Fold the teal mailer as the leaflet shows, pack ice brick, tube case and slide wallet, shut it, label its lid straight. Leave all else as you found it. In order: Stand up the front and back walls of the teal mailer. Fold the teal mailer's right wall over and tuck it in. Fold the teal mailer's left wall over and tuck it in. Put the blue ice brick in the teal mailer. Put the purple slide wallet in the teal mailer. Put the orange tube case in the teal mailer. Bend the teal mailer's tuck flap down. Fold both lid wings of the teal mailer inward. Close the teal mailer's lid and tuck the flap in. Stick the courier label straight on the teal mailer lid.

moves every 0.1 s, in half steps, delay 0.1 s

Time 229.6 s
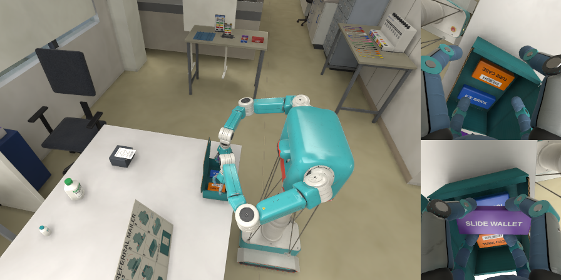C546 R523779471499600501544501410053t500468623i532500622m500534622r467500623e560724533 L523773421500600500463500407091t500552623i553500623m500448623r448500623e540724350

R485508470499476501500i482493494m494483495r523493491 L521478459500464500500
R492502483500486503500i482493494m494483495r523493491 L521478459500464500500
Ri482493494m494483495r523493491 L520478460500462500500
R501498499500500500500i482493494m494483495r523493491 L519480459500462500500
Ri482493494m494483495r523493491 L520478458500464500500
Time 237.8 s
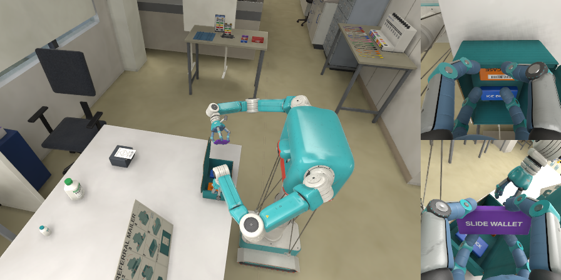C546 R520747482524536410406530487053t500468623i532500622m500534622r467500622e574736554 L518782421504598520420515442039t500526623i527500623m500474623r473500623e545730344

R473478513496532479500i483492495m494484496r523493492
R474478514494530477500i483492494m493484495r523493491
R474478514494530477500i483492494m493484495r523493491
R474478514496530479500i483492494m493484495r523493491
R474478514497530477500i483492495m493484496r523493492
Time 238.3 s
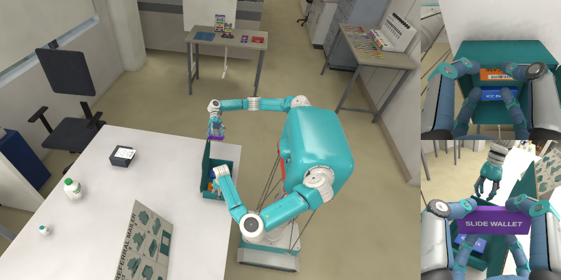C546 R512742485504529404414550512053t500468623i532500622m500534622r467500622e577736558 L518782421504598520420515442039t500526623i527500623m500474623r473500623e545730344

R474478514496530479500i483492495m493484496r523493492
R476482513494528480500i483492495m493484496r523493492
R483484508496522484500i483492494m493484495r523493491
R490488507499514490500i483492494m493484495r523493491
R497492503500506494500i483492494m493484495r523493491
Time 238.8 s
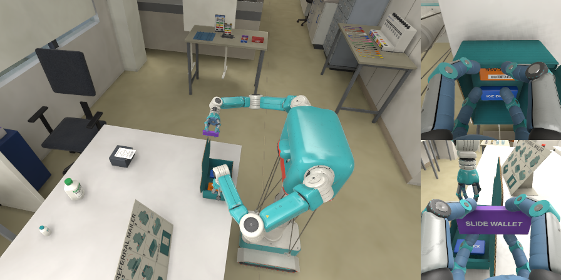C546 R505738488486527405429564529053t500468623i532500622m500534623r467500622e580734562 L518782421504598520420515442039t500526623i527500623m500474623r473500623e545730344

R500496500i483492495m493484496r523493492
Ri483492495m493484496r523493492
Ri483492494m493484495r523493491
R503498494t499526489i476493491m494476492r535494483 L501500499t500495500i495500500m500504500r504500500
R501502484t500534481i464494481m494464482r544495472 L501512499
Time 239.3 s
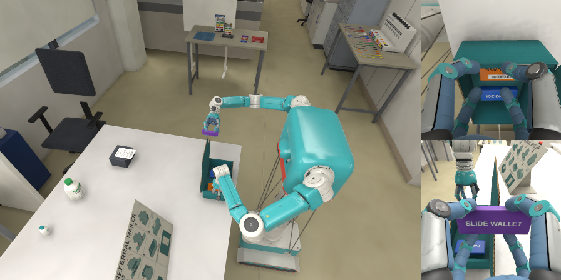C546 R504737489485527405431565530053t500468623i532500622m500534623r467500622e580734563 L518782421504598520420515442039t500526623i527500623m500474623r473500623e545730344

R500506472500498497500i463494481m495463482r545495471 L500528500t500495500i495500500m500505500r504500500
R499510456t500530485i464494481m495463482r542494475 L501546501t500495500i495500500m500505500r505500500
R496512450501500499500i464494481m494463482r541494476 L503554500t500495500i495500500m500505500
R496508456i464494481m494464482r541494476e485500482 L503542500t500495500i495500500m500505500r505500500
R499506467i464494481m494464482r541494475e487498487 L503524500t500501500i495500500m500505500r505500500
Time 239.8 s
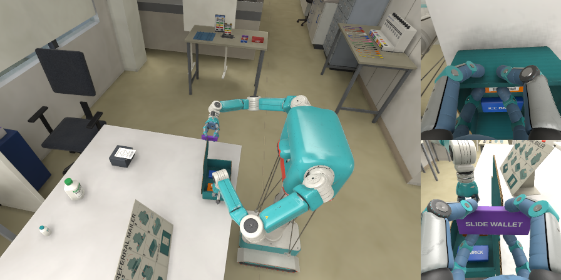C546 R504740481486527405431566529051t500469622i531500622m500533622r467500622e577735559 L518791421504598520420515442025t500519623i520500623m500480623r479500623e546734345

R500504480i464494481m494464482r541494475 L501510501t500502500i495500500m500505500r505500500
Ri464494481m494464482r541494475 L501502501i495500500m500505500r505500500
Ri464494481m494464482r541494475 Li495500500m500505500r505500500
Ri464494481m494464482r541494475 Li500500499m500500499r505500500
Ri464494481m494464482r541494475 L501500501i500500499m500499499r505500500
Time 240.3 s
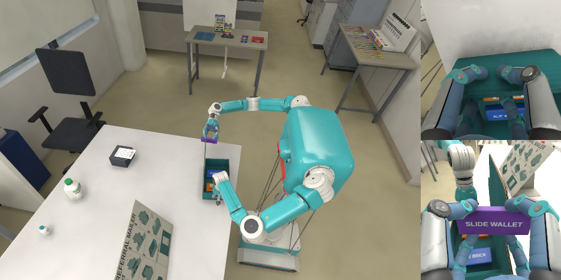C546 R503740477485527405431566529051t500469622i531500622m500533622r467500622e576735557 L518794421504598520420515442021t500519623i515500624m500485624r486500623e547736345

Ri464494481m494464482r541494475 L500502503r505500500
Ri464494481m494464482r541494475 L501504501t500498499i496500498m500504498r503500498
Ri464494481m494464482r541494475 L500504500t500486494i479500489m500521489r519500488
Ri464494481m494464482r541494475 Lt500476486i466500475m500533476r531500474
Ri464494481m494464482r541494475 L501502501t500473481i462500467m500537468r536500465
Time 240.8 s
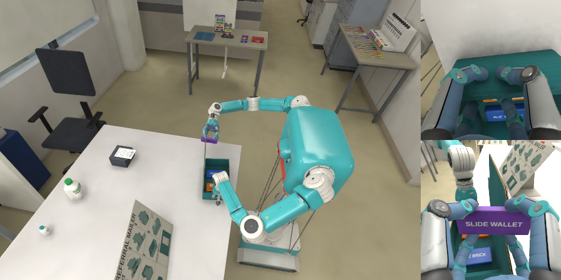C546 R503740477485527405431566529051t500469622i531500622m500533622r467500622e576735557 L518795421504598520420515442016t500517622i514500622m500487622r490500622e547736345

Ri464494481m494464482r541494475
Ri464494481m494464482r541494475 Lm500534470r535500467
R504504496501498501500i464494481m494464482r541494475 Lt500475482
R507504496503498508500i464494481m494464482r541494475
R510504496504498516500i464494482m494464482r541494476
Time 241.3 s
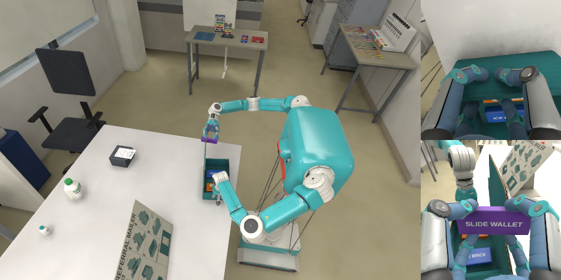C546 R503740476485526405430565529051t500469622i531500622m500533622r467500622e576735557 L518795421504598519420514442014t500516621i513500622m500489621r491500622e547736345

R514506494506500525500i464494482m494464482r541494476
R517506494507500533500i464494482m494464482r541494476
R520506494507498535500i464494482m494464482r541494476
R518502496505498537500i465494482m494464482r541494476
R518502499507500538500i465494482m494464482r541495476
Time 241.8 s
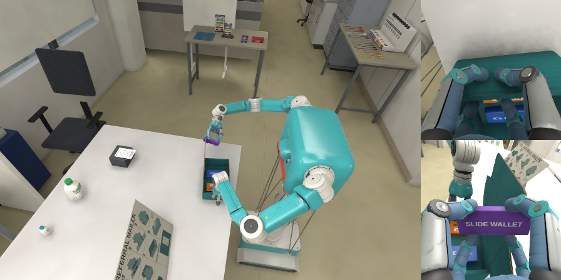C546 R507742475478526406415543531051t500469622i531500622m500533622r467500622e580739560 L518795421504598519420514442013t500515621i513500622m500489621r491500622e547736345

R517504500507500538500i465494482m494464482r541495475
R516506499505498537500i465494482m494464482r541495475
R516506496504498538500i465494482m494464482r541495475
R516506496504500538500i465494482m494464482r541495475
R516506499505500537500i465494482m494464482r541495475e523520506
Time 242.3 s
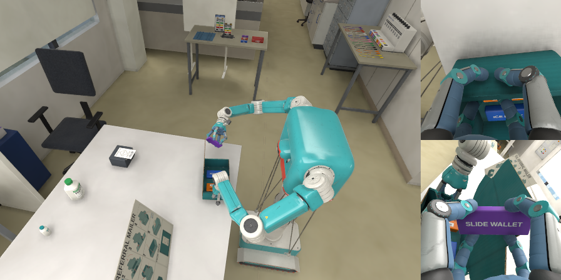C546 R510743475471523407406512532051t500469622i531500622m500533622r467500622e586745561 L518795421504598519420514442014t500515621i513500622m500488621r491500622e546736345

R516508499505500537500i465494482m494464482r541495475
R514510497505500537500i465494482m494464482r541495475
R513508496504500535500i465494482m494464482r541495475
R513510499505500537500i465494482m494464482r541495475
R513510499505498537500i465494482m494464482r541495475
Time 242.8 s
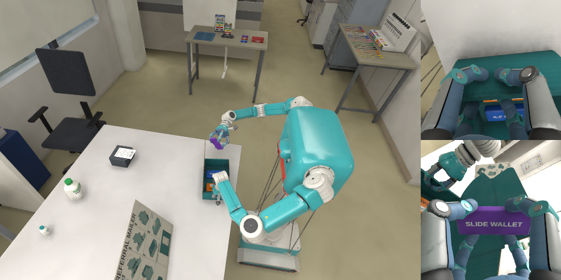C546 R514746474464515408408475531051t500469622i531500622m500533622r467500622e592752561 L518795421504598519420514442014t500515621i513500622m500488621r491500622e546736345

R510510499505498537500i465494482m494464482r541495475
R508512497504500538500i465494482m494464482r541495475 Lt500475483i463501467m501535470r535501467
R508512497504500538500i465494482m494464482r541495475 Li463501467m501535470r535501467
R508512497505500537500i465494482m494464482r541495475 Li463501467m501535470r535501467
R507512499505500537500i465494482m493464482r541495475 Li463501467m501535469r535501467
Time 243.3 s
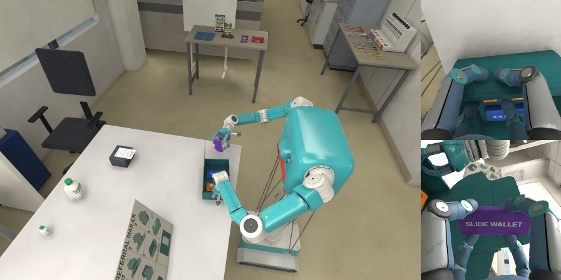C546 R516750474461507408423443528051t500469622i531500622m500533622r467500622e598761557 L518795421504598519420514442014t500515621i513500622m500488622r491500622e546736345

R507514499505500537500i465494482m493464482r541495475 Li463501467m501535469r535501467
R506512500505500537500i465494482m493464482r541495475 Li463501467m501535469r535501467
R504512499505500537500i465494482m493464482r541495475 Li463501467m501535469r535501467
R501514499504500538500i465494482m493464482r541495475 Li463501467m502535469r535501467
R501514499504500538500i465494482m493464481r541495475e511520472 Li463501467m502535469r535501467
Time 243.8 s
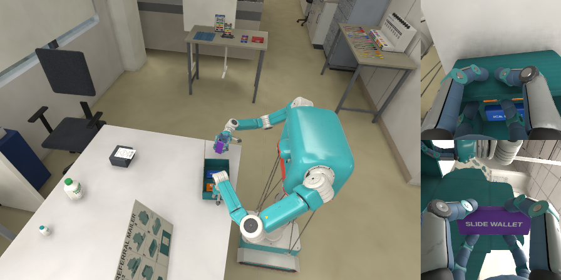C546 R518753473461498408447419525051t500469622i531500622m500533622r467500622e603769550 L518795421504598519420514442014t500515621i513500622m500488622r491500622e546736345

R503512500505500537500i465494482m493464481r541495475 Li463501467m502535469r535501467
R500512500505500537500i465494482m493464481r541495475 Li463501467m502535469r535501467
R499514499505500537500i465494482m493464482r541495475 Li463501467m502535469r535501467
R499512499505500537500i465494482m493464482r541495475 Li463501467m502535469r535501467
R497510500507500538500i465494482m493464482r541495475 Li463501467m502535469r535501467
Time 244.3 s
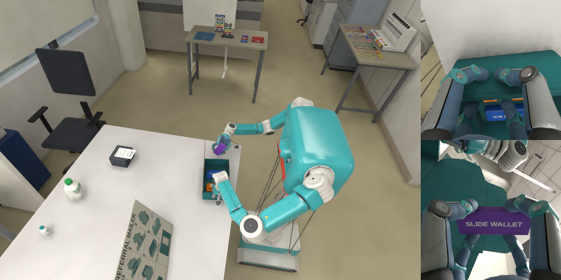C546 R518757473464489408477405520051t500469622i531500622m500533622r467500622e606774542 L518795421504598519420514442014t500515621i513500622m500488622r491500622e546736345

R496510501507500538500i465494482m493464481r541495475 Li463501467m502535469r535501467
R497510500504500535500i465494482m493464481r541495475 Li463501467m502535469r535501467
R497508500503500528500i465494482m493464481r542495475 Li463501467m502535469r535501467
R497504500503500520500i465494482m493464481r542495475 Li463501467m502535469r535501467
R500500500i465494483m493464482r541495475 Li463501467m502535469r535501467
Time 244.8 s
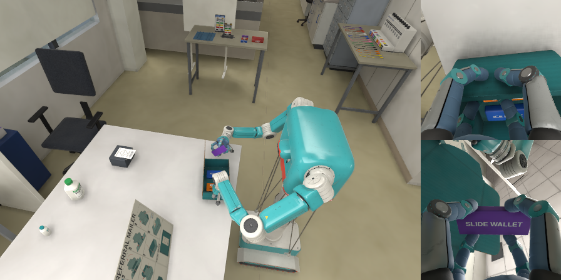C546 R517760473468483407507402516051t500469622i531500622m500533622r467500622e605776535 L518795421504598519420514442014t500515621i513500622m500488622r491500622e546736345

Ri465494483m493464482r541495475 Lt501476483i463501467m502535469r535501467
Ri466494483m493464482r542495475 Lt501476483i463501467m502535469r535501467
Ri465494482m493464481r541495475 Lt501476483i463501467m502535469r535501467
R500498500503498500500t499527488i469494486m493467485r539494479 Lt501478485i465501471m502532473r532501471
R500500500507496501500t499524489i474493489m492472488r535494482 Lt501481488i468501476m503529478r529501476
R500502497516494501500t499521492i477493492m492475491r531494486 Lt501483490i471502479m503526481r526502479
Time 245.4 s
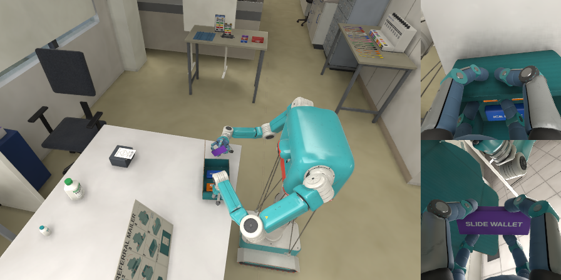C546 R517761473469483406509402515051t500469622i531500622m500533622r467500622e604775534 L518795421504598519420514442014t500515621i513500622m500488622r491500622e546736345

R501506496524492504500t499519492i480493493m492478492r529494487 Lt501485492i473502482m503524483r525502482
R503508494531488506500t499518493i482493494m492480493r527493488 Lt501486492i474502483m503523484r523502483
R503510494534488506500t499518494i483493494m491481494r526493489 L501500499503502500500t501487493i475502484m503522485r523502484
R501508493535488504500t499517494i483493495m492482494r525493490 L501500499503504500500i476502485m503522486r522502485
R501508493535488504500t499517494i483493494m492482494r525493490 L500500497503506500500i477502485m503522486r522502485
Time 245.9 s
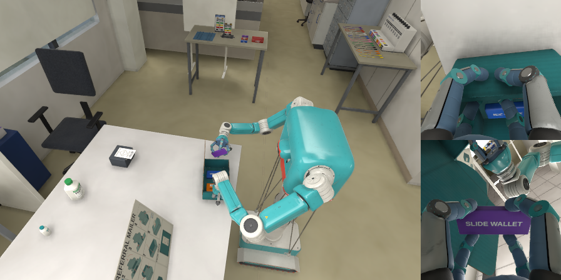C546 R517764472478504403512401493052t500468622i532500622m500533623r467500622e598770541 L518795421504598519420515442015t500516621i513500622m500488622r490500622e546736345

R503508494535486504500i484493495m492483495r524493491e466462528 L500500497501508501500t501488494i477502486m503521486r521502485
R503510494535486504500i484493495m492483495r524493491e466462525 L500500497501510501500t501488494i477502486m503521486r521502485
R503510492535488504500t499516495i484493495m492483495r524493491e466462520 L501500499503510500500t501488494i478502486m503521486r521502485
R503510492535488504500t499516495i484493495m492484495r524493491 L500500500503510500500t501488494i478502487m503521487r521502486
R501508493535486504500t499516495i484493495m492484495r524493491 L500500500501510501500t501488494i478502487m503521487r521502486
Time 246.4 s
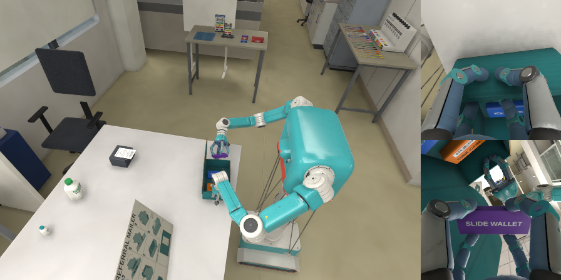C546 R518768471488535407519409464052t500468623i532500622m500534623r467500622e589761547 L518795421505598519416515447015t500516622i513500622m500487622r490500623e546736345

R501508493535486504500t499516494i484493495m492484495r523493491 L500500500500510500500t501488494i478502487m503521487r521502486
R501510493534488506500t499516494i484493495m492484495r523493491 L503500500500508500500t501488494i478502487m503521487r521502486
R503510492534488506500i484493495m492484495r523493491 L503500500500504500500t501488494i478502487m503521487r520502486
R504508490535486504500t499516495i484493495m492484495r523493491 L503500503499502501500t501488494i478502487m503521487r520502486
R503508492535488504500t499516495i484493495m492484495r523493491 L503500503497502500500t501488494i478502487m503521487r520502486
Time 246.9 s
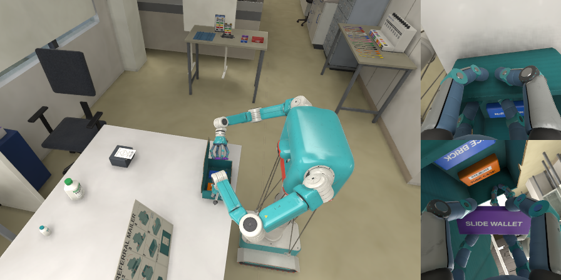C546 R518772469496562422529426439053t500468623i532500622m500534623r467500622e580751548 L517795421506598518413514452015t500516622i513500622m500487622r490500623e546735346

R503510492535488504500t499516495i484492495m492484495r523493491 Lt501488494i478502487m503521487r520502486
R503510492534486506500i484492495m492484495r523493491 L503500503500502500500t501488494i478502487m503520487r520502487
R503508492534486506500i484492495m492484495r523493491 Lt501488494i478502487m503520487r520502487
R504508490535488504500i484492495m492484495r523493491 Lt501488494i478502487m503520487r520502487
R503510492535488504500i484492495m492484495r523493491 L503500503500502500500t501488494i478502487m503520487r520502487
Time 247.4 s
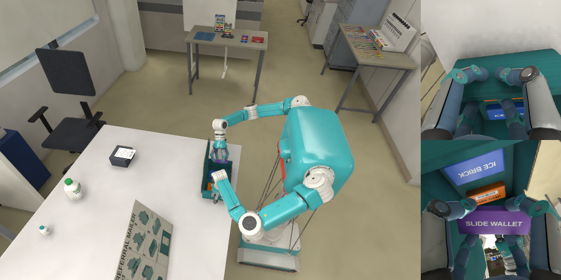C546 R518775468501584446540450423053t500468623i532500622m500534623r467500622e571742544 L517795421505599516413512452015t500516622i513500622m500488622r491500622e545735347

R503510492535488504500i484492495m492484495r523493491 Lt501488494i478502487m503520487r520502487
R503510492535488504500i484492495m492484495r523493491 Lt501488494i478502487m503520487r520502487
R504510490534486506500t499516494i484492495m492484495r523493491 Lt501488494i478502487m503520487r520502487
R504510490534486506500t499516494i484492495m492484495r523493491 Lt501488494i478502487m503520487r520502487
R504510490534488506500i484492495m492484495r523493491 Lt501488494i478502487m503520487r520502487
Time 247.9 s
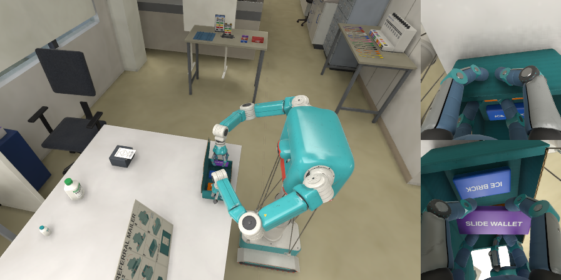C546 R519779466502597476551478417053t500468623i532500622m500534623r467500622e563734534 L517795421505599515413512452015t500516622i513500622m500488622r491500622e545735348

R504508493531490506500i484492495m492484495r523493491 Lt501488494i478502487m503520487r520502487
R503506494524492504500t499516495i484492495m492484495r523493491 Lt501488494i478502487m504520487r520502487
R501502496517494503500t499516495i484492495m492484495r523493491 Lt501488494i478502487m504520487r520502487
R501500499i484492495m492484495r523493491 Lt501488494i478502487m504520487r520502487
Ri484492495m492484495r523493491 Lt501488494i478502487m504520487r520502487
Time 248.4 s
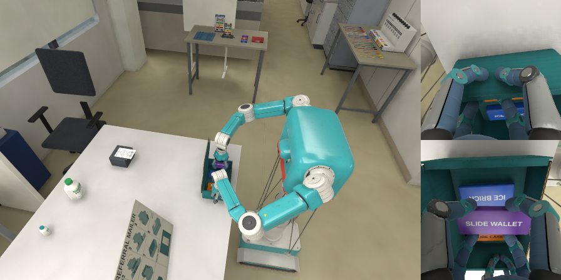C546 R519781465499600501559501419053t500468623i532500622m500534623r467500622e559729525 L517795421505599515413512452015t500516622i513500622m500488622r491500622e545735348

Ri484492495m492484495r523493491 Lt501488494i478502487m504520487r520502487
Rt499516494i484492495m492484495r523493491 Lt501488494i478502487m504520487r519502487
R500500500t499516494i484492495m492484495r523493491 Lt501488494i478502487m504520487r519502487
R494508500500498500500i484492495m492484495r523493491 Lt501488494i478502487m504520487r519502487
R490522499500496500500i484492495m492484495r523493491 Lt501488494i478502487m504520487r519502487
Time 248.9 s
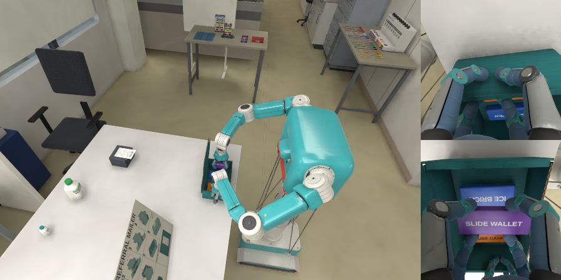C546 R519782465499600502559502419053t500468623i532500622m500534623r467500622e559729524 L517795421505599515413512452015t500516622i513500622m500488622r491500622e545735348

R492540497500496500500t499516495i484492495m492484495r523493491 Lt501488494i478502487m504520487r519502487
R496552499t499516495i484492495m492484495r523493491 Lt501488494i478502487m504520487r519502487
R499558501500498500500i484492495m492484495r523493491 Lt501488494i478502487m504520487r519502487
R500556500i484492495m492484495r523493491 Lt501488494i478502487m504520487r519502487
R501546499t499516494i484492495m492484495r523493491 Lt501488494i478502487m504520487r519502487
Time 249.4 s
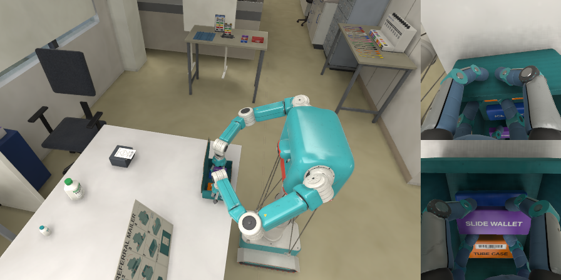C546 R517793465499600502561502421053t500468623i532500622m500534623r467500622e561734521 L517795421505599515413512452015t500516622i513500622m500488622r491500622e545735348

R501532501t499516494i484492495m492484495r523493491 Lt501488494i478502487m504520487r519502487
R501518501i484492495m492484495r523493491 Lt501488494i478503487m504520487r519503487
R500508500i484492495m492484495r523493491 Lt501488494i478503487m504520487r519503487
Rt499516495i484492495m492484496r523493492 Lt501488494i478503487m504520487r519503487
Rt499516495i484492495m492484496r523493492 Lt501488494i478503487m504520487r519503487
Rt499516495i484492495m492484496r523493492 Lt501488494i478503487m504520487r519503487
